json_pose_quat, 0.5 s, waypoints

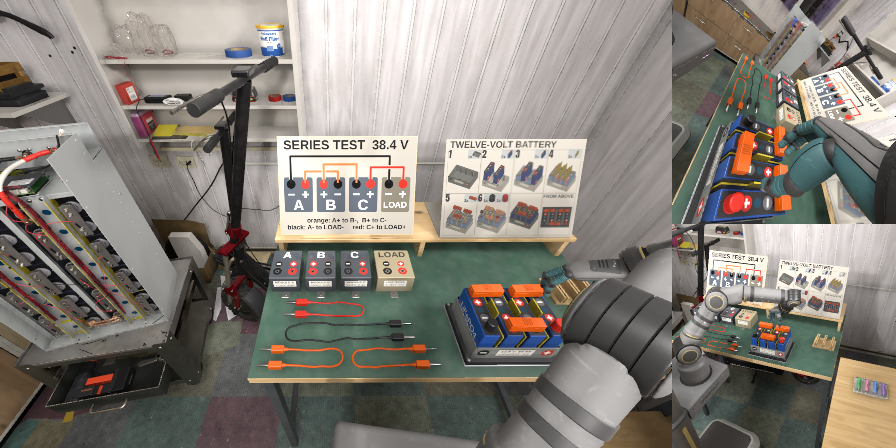R 401 -253 218, 0 3 -100, 40 92 3, 43, tips 12 12 105, 18 67 106, 3 66 106. Base. Camera 24 168 690, 76 9 -65, 12 -99 0
{"arm": {"position": [0.401, -0.253, 0.218], "rotation": [0.003, -0.203, -0.979, -0.015], "gripper": 0.043, "thumb": [0.012, 0.012, 0.105], "index": [0.018, 0.067, 0.106], "middle": [0.003, 0.066, 0.106]}, "base": [0.000, 0.000, 0.000]}

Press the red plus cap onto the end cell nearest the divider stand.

{"arm": {"position": [0.422, -0.130, 0.239], "rotation": [-0.001, -0.204, -0.979, -0.005], "gripper": 0.047, "thumb": [0.012, 0.009, 0.105], "index": [0.018, 0.069, 0.105], "middle": [0.003, 0.068, 0.106]}}
